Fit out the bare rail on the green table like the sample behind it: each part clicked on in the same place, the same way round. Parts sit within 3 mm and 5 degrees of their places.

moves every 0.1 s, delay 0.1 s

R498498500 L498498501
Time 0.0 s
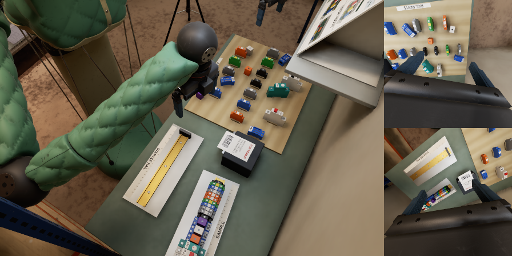C559 R508664361500600500574500568110e407656302 L578681474500600500573500568110e550574586

B500502500
B498506500
R499499501 B496511500
B495517500
B493523500
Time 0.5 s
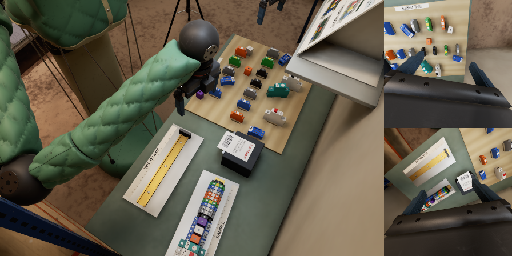C559 R509664364500600500574500568110e409656304 L580681476500600500573500568110e551573588

B492527500
B490533500
B489537499
B488540499
B487544500
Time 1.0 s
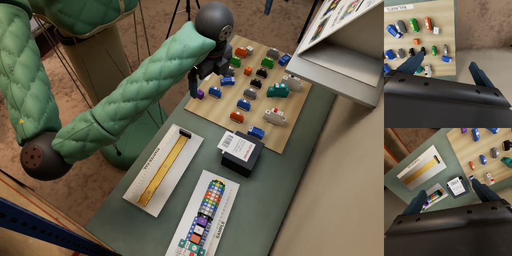C559 R519664379500600500574500567110e417656318 L589681492499600500573500568110e559573602

B486545500
B486547500
B485549500
B485550500
B486549500
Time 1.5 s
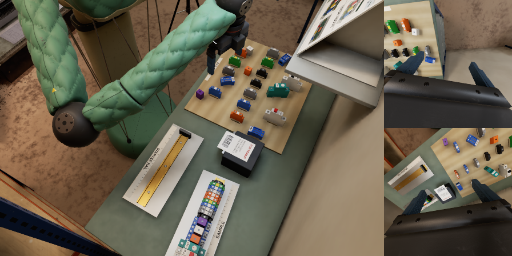C559 R533664404500600500574500567110e433656345 L604681517499600500574500568110e576573629

B486548500
L498498499 B486546500
B487544500
B488541500
B488538499
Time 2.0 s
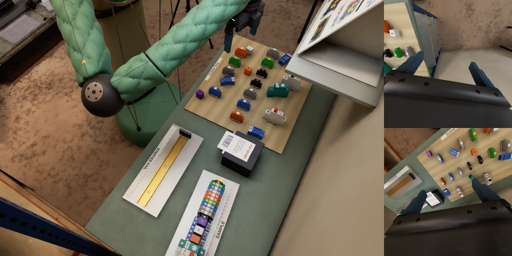C559 R546664425500600500574500567110e445656366 L617681538499600500574500568110e589574650

B490533500
B492528500
B493523500
B494518500
B496512500
